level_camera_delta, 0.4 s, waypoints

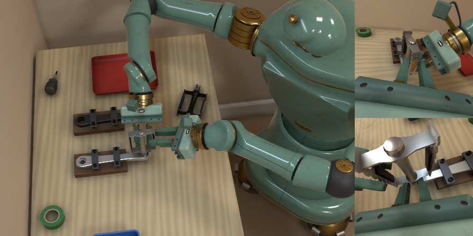R -125 1370 879, 2 72 -69, -100 -1 -4, 19. L -89 1310 872, -89 38 24, 26 0 96, 22. Camera 2216, -2 81 58, 100 2 0

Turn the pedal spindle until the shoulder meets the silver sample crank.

R504501495499543501492 L498500485501521499498
